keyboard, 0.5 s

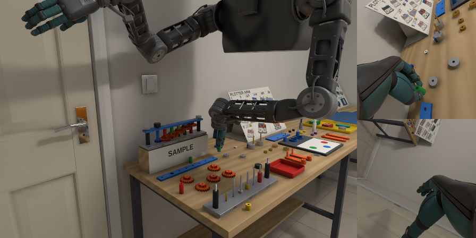R -322 -84 663, -87 44 21, -16 15 -98, 96, tips 15 -12 123, 21 106 124, 4 106 125, -13 107 122. L 180 392 1089, -14 99 5, -28 1 -96, 9, tips 15 -36 124, 24 -60 126, 6 -59 125, -10 -41 61. Base. Camera 451, 0 23 97, 100 2 0

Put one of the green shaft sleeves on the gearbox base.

L> d28 r27 s109 q13 x9 thumb 2 -2 0 ring 0 0 -1
